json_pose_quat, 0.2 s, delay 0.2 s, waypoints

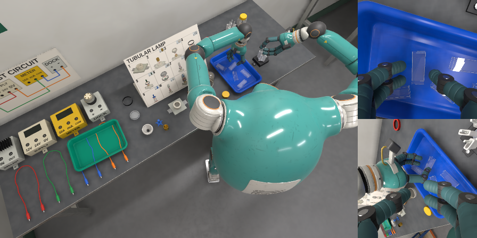R 474 -101 191, 20 69 -69, -18 -67 -72, 18, tips 0 -18 146, 12 17 147, -12 17 146. L 513 19 50, 1 0 -100, -72 -69 -1, 31, tips 0 25 146, 12 -24 147, -12 -24 147. Base. Camera -281 307 1074, 39 4 -92, -1 -100 -5
{"right": {"position": [0.474, -0.101, 0.191], "rotation": [0.389, -0.911, 0.124, -0.058], "gripper": 0.018, "thumb": [0.000, -0.018, 0.146], "index": [0.012, 0.017, 0.147], "middle": [-0.012, 0.017, 0.146]}, "left": {"position": [0.513, 0.019, 0.050], "rotation": [0.003, -0.919, 0.393, -0.005], "gripper": 0.031, "thumb": [0.000, 0.025, 0.146], "index": [0.012, -0.024, 0.147], "middle": [-0.012, -0.024, 0.147]}, "base": [0.000, 0.000, 0.000]}

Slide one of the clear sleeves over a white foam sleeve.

{"right": {"position": [0.475, -0.101, 0.190]}, "left": {"position": [0.513, 0.015, 0.034], "rotation": [0.001, -0.919, 0.394, -0.006], "gripper": 0.032, "middle": [-0.012, -0.023, 0.147]}}
